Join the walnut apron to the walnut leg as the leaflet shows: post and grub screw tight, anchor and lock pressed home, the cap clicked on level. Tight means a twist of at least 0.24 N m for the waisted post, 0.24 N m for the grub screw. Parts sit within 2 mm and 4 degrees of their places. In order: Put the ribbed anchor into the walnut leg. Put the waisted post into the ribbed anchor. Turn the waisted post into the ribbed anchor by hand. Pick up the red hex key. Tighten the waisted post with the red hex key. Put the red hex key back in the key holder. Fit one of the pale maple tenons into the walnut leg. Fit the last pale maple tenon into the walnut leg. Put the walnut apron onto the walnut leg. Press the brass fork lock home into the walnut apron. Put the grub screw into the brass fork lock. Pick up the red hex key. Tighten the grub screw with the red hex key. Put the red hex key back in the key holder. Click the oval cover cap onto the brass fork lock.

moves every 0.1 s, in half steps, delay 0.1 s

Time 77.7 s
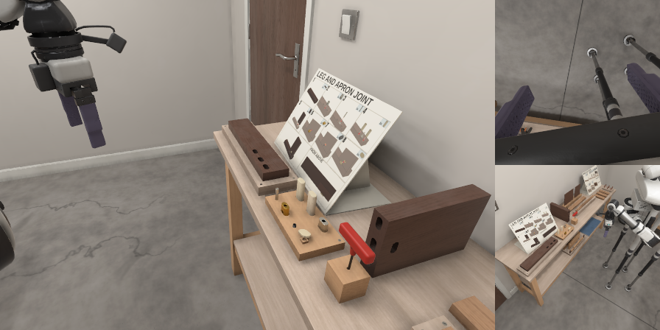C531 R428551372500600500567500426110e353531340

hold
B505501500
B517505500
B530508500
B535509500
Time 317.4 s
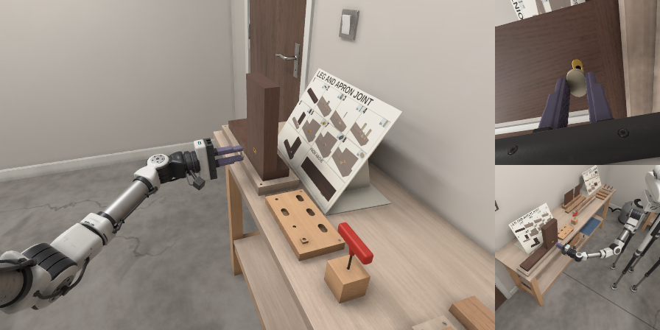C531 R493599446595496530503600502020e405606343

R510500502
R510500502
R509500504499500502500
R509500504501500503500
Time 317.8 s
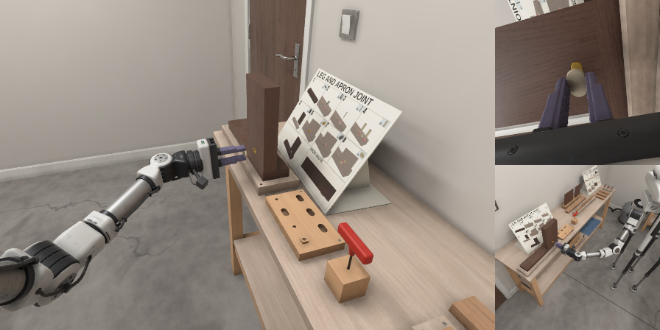C531 R495599446595497530503600502020e406606344

R512498502
R512498502501498503500
R509500504
R509500504
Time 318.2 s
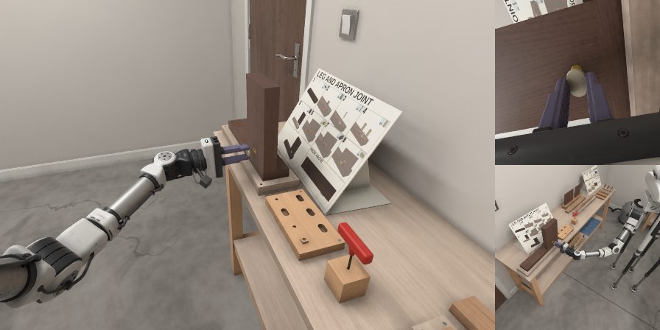C531 R497599447595499531501600503020e407605345

R510500502
R510500502499500502500
R509500504
R509500504
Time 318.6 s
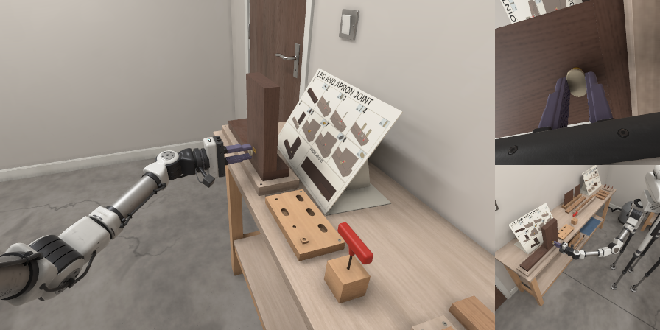C531 R499599447595499531500600503020e408604346

R509500504
R507500503
R507500503
R507500503
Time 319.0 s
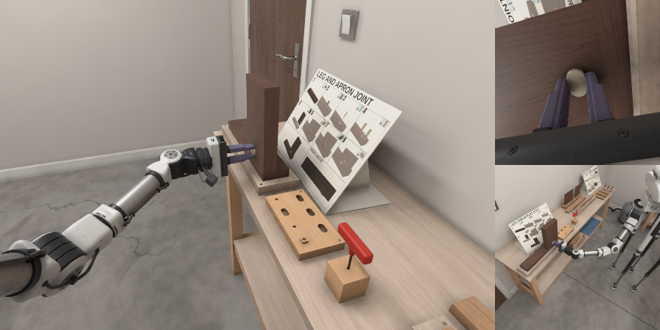C531 R501599448595499531500600503020e409603347

R509500504
R512500502
R512500502
R511500504
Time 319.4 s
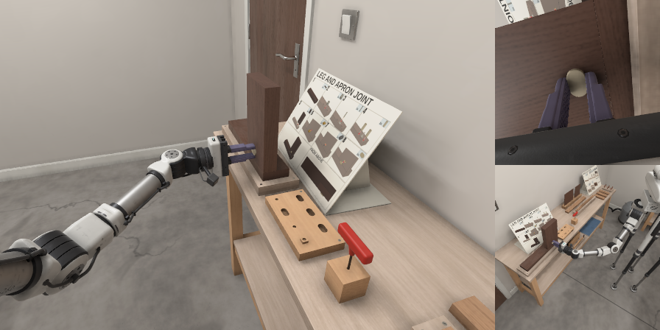C531 R502599448595500531500600503020e409603347

R513500505
R500500500
hold
hold
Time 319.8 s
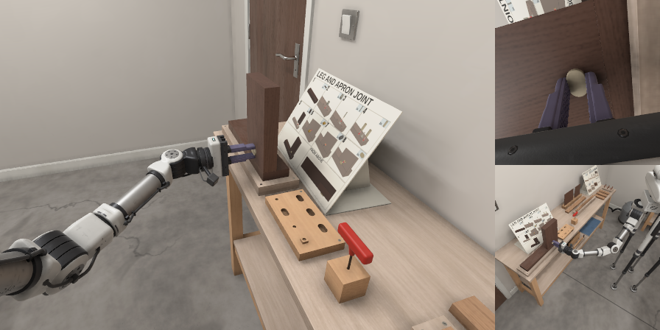C531 R502599448595499531500600503020e409603347

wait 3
R500500500
R498500499
R496500499
hold
hold
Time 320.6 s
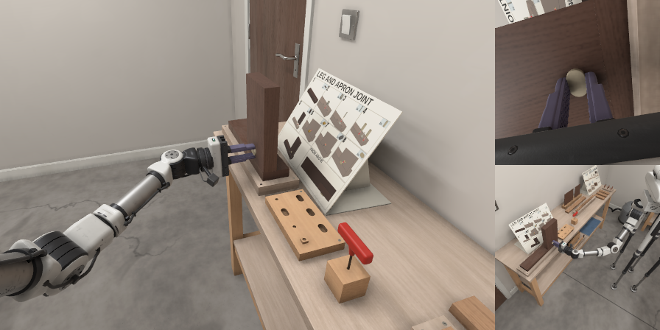C531 R502599448595499531500600503020e409603347

hold
R498500499502502501517
hold
hold
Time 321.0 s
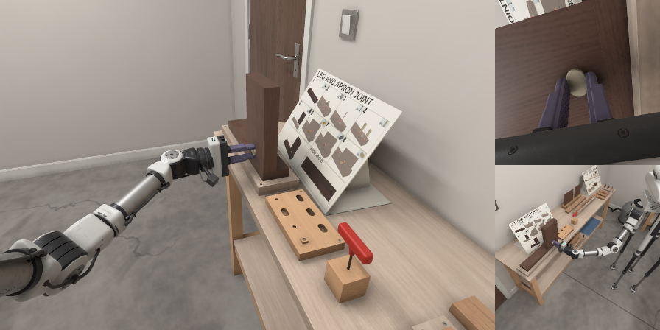C531 R502599448595499530500600504025e409603347

hold
hold
hold
R496500499
R487500495
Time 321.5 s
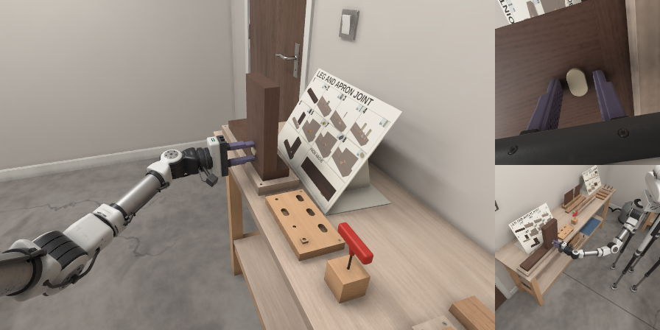C531 R501599448595499530500600504037e409603347

R471500491
R454500487
R439500481
R429500479
